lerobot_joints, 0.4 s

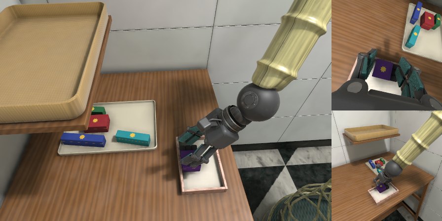R joints 141 7 30 120 61 26 112, 731 12 89, 58 15 -80, 25 -97 1, 61. Torso joints 504. Camera 728 337 615, 14 -65 -75, -98 -19 -1
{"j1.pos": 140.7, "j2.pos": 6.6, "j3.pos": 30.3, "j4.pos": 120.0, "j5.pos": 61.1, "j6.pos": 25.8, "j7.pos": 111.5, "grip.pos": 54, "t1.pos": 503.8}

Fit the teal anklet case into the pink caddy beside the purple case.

{"j1.pos": 141.5, "j2.pos": 2.5, "j3.pos": 25.3, "j4.pos": 112.9, "j5.pos": 71.8, "j6.pos": 20.2, "j7.pos": 105.4, "grip.pos": 38, "t1.pos": 503.2}
